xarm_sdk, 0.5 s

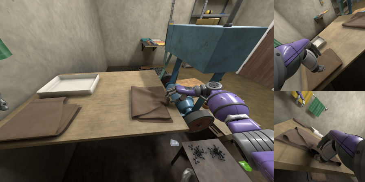R 622 -206 36, 14 57 -81, 19 79 58, 24, tips 15 27 124, 21 66 125, 4 66 125, -13 67 122. L 366 422 209, 16 -2 -99, -98 13 -16, 40, tips 15 -19 125, 21 -74 125, 4 -74 125, -12 -75 122. Base. Head 0 37. Camera 200 0 423, 80 0 -60, 0 -100 0
right.set_servo_cartesian([621.5, -205.7, 36.5, 144.4, -0.1, 166.4])
right.set_gripper_position(216)
right.move_thumb(15.1, 26.9, 124.0)
right.move_index(21.3, 66.3, 125.1)
right.move_middle(3.8, 66.2, 125.5)
right.move_ring(-12.6, 66.8, 121.8)
left.set_servo_cartesian([365.7, 422.2, 209.3, -170.6, 0.1, -97.3])
left.set_gripper_position(354)
left.move_thumb(15.0, -19.2, 124.6)
left.move_index(21.0, -74.2, 125.1)
left.move_middle(4.0, -74.2, 125.3)
left.move_ring(-12.5, -74.7, 121.6)
base.move(0.0, 0.0, 0.0)
head.move(0.1, 37.2)

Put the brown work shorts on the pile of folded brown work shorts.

right.set_servo_cartesian([621.5, -207.3, 36.7, 144.5, -0.1, 166.5])
right.set_gripper_position(218)
right.move_thumb(15.0, 27.0, 124.0)
right.move_middle(3.8, 66.9, 125.6)
left.set_servo_cartesian([365.6, 422.2, 209.2, -170.6, 0.1, -97.3])
left.set_gripper_position(357)
left.move_thumb(15.1, -18.9, 124.6)
base.move(0.2, 0.1, 0.0)
